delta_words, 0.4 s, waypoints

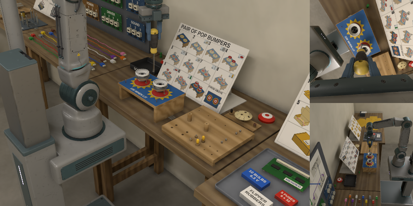R 2 527 1342, 1 100 -4, 94 0 33, 31. Base. Camera 821, 1 53 85, 100 -1 0

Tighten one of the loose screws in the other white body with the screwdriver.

R right 27 near 20 ccw 47 close 9 B500500500
